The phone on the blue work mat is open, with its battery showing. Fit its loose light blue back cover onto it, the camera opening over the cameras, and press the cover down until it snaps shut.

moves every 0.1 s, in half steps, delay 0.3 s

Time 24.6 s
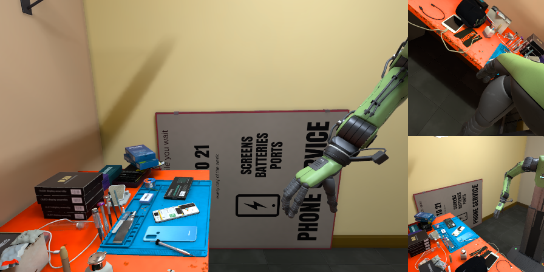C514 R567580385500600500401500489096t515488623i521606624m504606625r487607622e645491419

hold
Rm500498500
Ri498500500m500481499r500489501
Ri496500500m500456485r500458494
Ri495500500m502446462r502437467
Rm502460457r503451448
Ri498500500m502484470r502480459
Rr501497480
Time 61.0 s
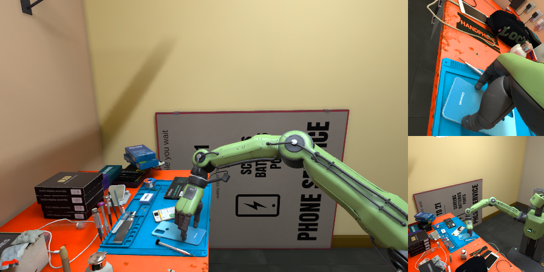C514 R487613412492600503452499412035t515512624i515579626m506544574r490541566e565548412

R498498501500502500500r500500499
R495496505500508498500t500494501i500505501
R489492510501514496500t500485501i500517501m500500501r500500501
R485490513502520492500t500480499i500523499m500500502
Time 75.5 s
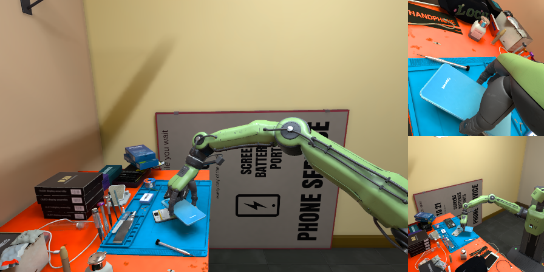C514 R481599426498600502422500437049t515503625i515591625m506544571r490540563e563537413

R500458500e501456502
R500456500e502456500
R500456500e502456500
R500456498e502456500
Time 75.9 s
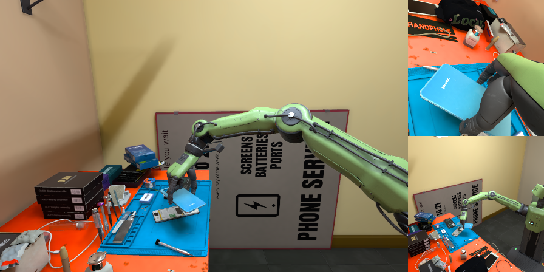C514 R481589426498600502422500437049t515503625i515591625m506544571r490540563e563528413

R500456498e502456500
R500456500e502456500
R500456500e502456500
R500464500e501458502
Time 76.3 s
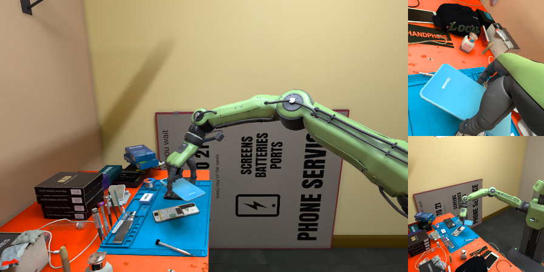C514 R481579426498600502422500437049t515503625i515591625m506544571r490540563e563519413

R500476500e501466502
R500490500
hold
hold
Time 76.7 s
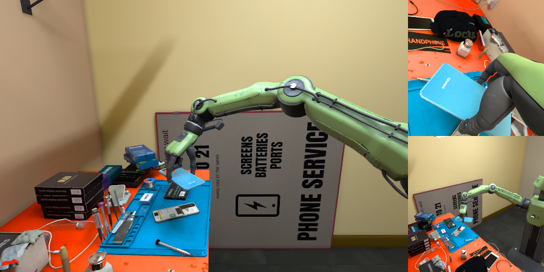C514 R481571426498600502422500437049t515503625i515591625m506544571r490540563e563510413

hold
hold
R498500501499504504500
R497504505496508507500
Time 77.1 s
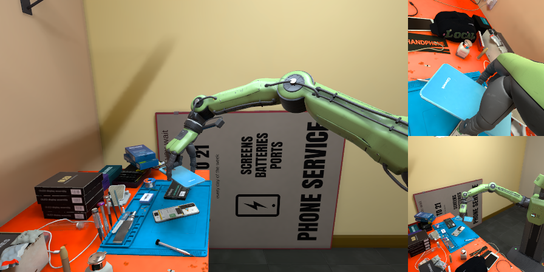C514 R481570426498600502422500437049t515503625i515591625m506544571r490540563e563508413

R496508507496510509500
R496510509496512509500
R496514509495514511500
R495516511495514513500
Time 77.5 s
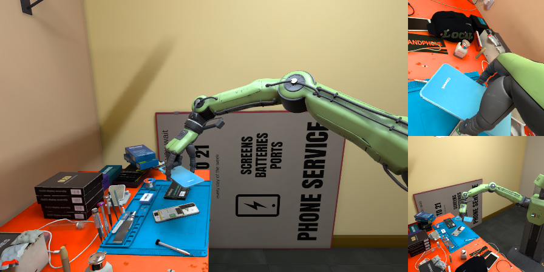C514 R480570426496600502420498439049t515503625i515591625m506544571r490540563e564508414

R497518512495514513500
R497520514494516515500
R497522514494516517500
R499522514493518519500
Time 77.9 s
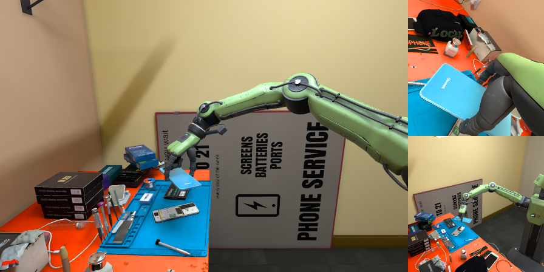C514 R479573428488599499416489447049t515503625i515591625m506544571r490540563e568509418

R499524514493518519500
R499526512495520519500
R499526512495520521500
R500526510495522521500
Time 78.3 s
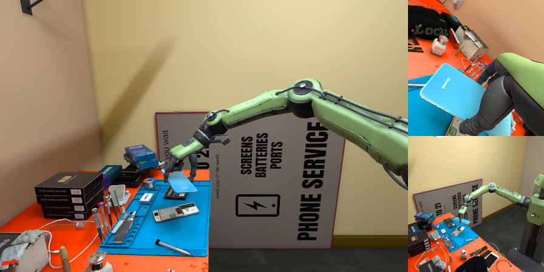C514 R478577431476597496412477458049t515503625i515591625m506544571r490540563e575514423

R502524511495522521500
R500522508497524522500
R500522508497526522500
R501520506497526522500
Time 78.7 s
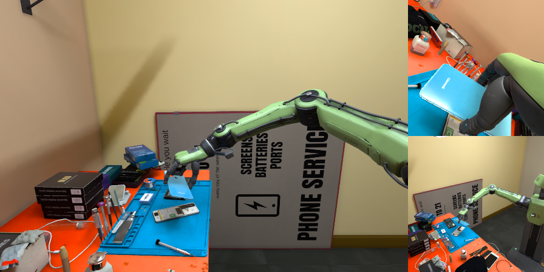C514 R477583434462592497411462473049t515503625i515591625m506544571r490540563e583522429

R503518507497528522500
R501516506497530520500
R501514506496532518500
R500514508496532516500
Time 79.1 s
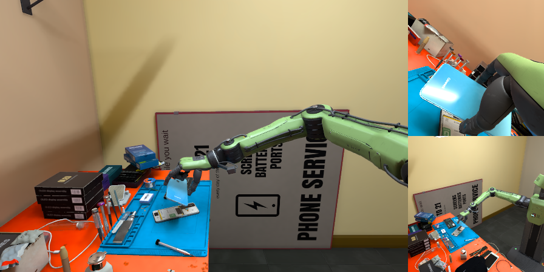C514 R477587436448585503415448490049t515503625i515591625m506544571r490540563e591534434

R500512508497534514500
R502512509496534509500
R500512508494536507500
R500512510493536504500
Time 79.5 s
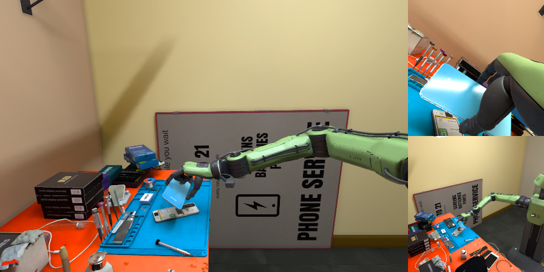C514 R476590438439578513423438510049t515503625i515591625m506544571r490540563e596551435

R498514510492536500500
R496514509490534498500
R494514507487534495500
R494516509485532492500
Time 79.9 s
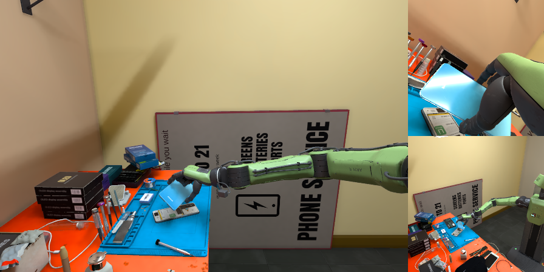C514 R477593440440576526431435532049t515503625i515591625m506544571r490540563e596569431

R492518508484530488500
R490518508485528486500
R488518505483524486500
R488516505483522486500
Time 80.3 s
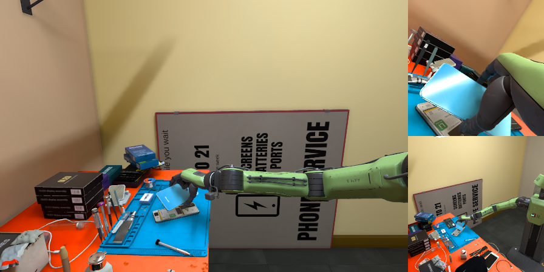C514 R476597442450581532439441553049t515503625i515591625m506544571r490540563e589584422

R488516505481520485500
R488516505481520483500
R488516505481518483500
R488514505481516485500
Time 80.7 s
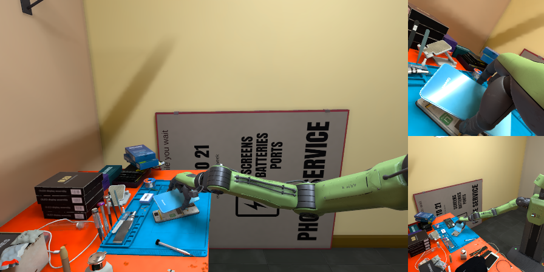C514 R474601443465589529445455570049t515503625i515591625m506544571r490540563e577590413

R490512506481514485500
R492512506483512486500
R494510507482512488500
R497510505484512488500
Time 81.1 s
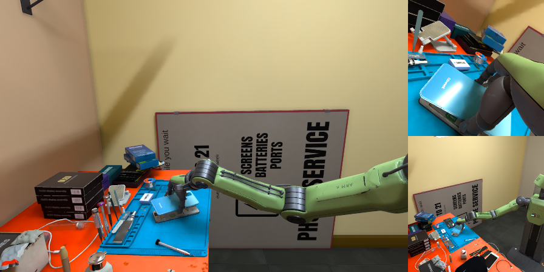C514 R472605444479596519450472582049t515503625i515591625m506544571r490540563e565589406

R499508506484510488500
R501508506486510490500
R503508505488508491500
R503508505488508491500
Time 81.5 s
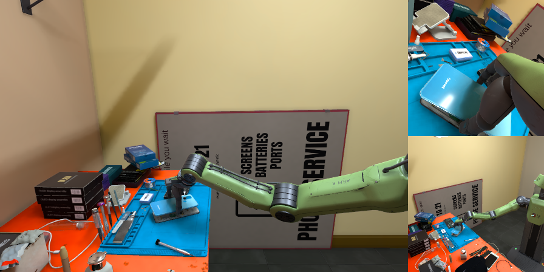C514 R471607445489599508456488589049t515503625i515591625m506544571r490540563e557584402

R503506505489506493500
R503502505491506496500
R503502503
hold
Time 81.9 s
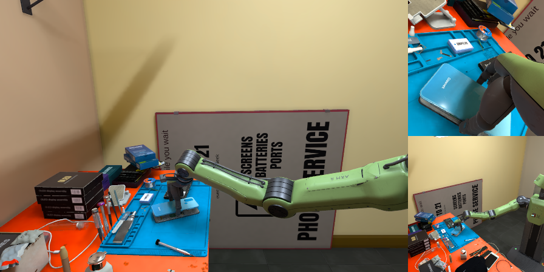C514 R471609445497600499461500592049t515503625i515591625m506544571r490540563e552578400

R502500500500500500500
hold
hold
R500502498
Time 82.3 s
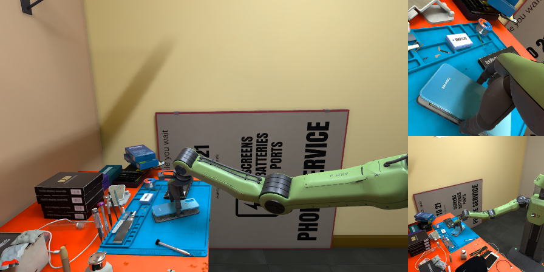C514 R472610446499600495464505593049t515503625i515591625m506544571r490540563e550576400

R500508498502500500500
R500512498
R502512499
R502510499
R500508500
